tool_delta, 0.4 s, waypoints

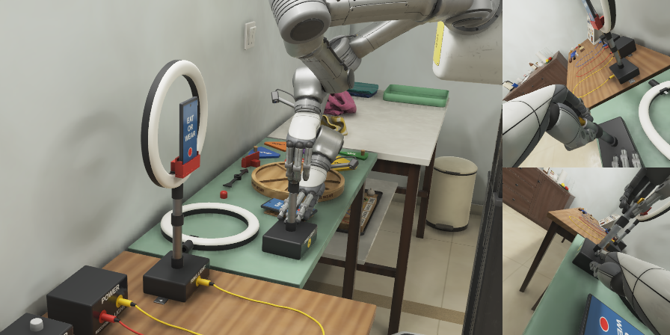R 178 698 1564, -9 99 -15, -47 -17 -86, 40, tips 30 105 101, 29 155 104, 5 166 110, -19 156 105. L 125 519 1439, 1 100 0, 18 0 98, 11, tips 16 -36 134, 24 -64 135, 7 -62 135, -11 -59 132. Base. Camera 1490, 1 33 94, 100 -4 0

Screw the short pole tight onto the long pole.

R500495506506500501485t500500500i500500500m497482516r500500500 L501501499500501511489t499486495i499507497m499507497r500500500 B500500500
